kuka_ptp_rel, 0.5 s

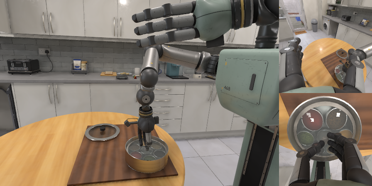R joints 104 21 -117 104 -68 12 -99, 476 -95 835, -8 -3 -100, 0 -100 3, 7, tips 0 -11 143, 23 13 146, 0 13 146, -23 15 145. L joints 71 59 -18 133 -72 -9 -151, 538 158 1287, 77 -60 -23, -61 -79 0, 126, tips 0 76 145, 23 -74 147, 0 -74 147, -23 -74 147. Torso joints 669. Base. Camera 650 519 1249, -20 -94 -26, -98 20 3

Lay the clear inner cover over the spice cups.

R: PTP_REL {A1 -0.09, A2 0.11, A3 -0.09, A4 1.26, A5 0.42, A6 -2.32, A7 1.17}
R: GRIP(12.3)
R: SET_thumb({thumb_x 0.0, thumb_y -5.7, thumb_z 2.3})
R: SET_index({index_x 0.0, index_y 1.3, index_z 1.1})
R: SET_middle({middle_x 0.0, middle_y 1.7, middle_z 1.2})
R: SET_ring({ring_x 0.0, ring_y -0.8, ring_z 1.1})
L: PTP_REL {A1 -0.02, A2 -0.01, A3 -0.01, A4 -0.04, A5 0.02, A6 -0.01, A7 -0.05}
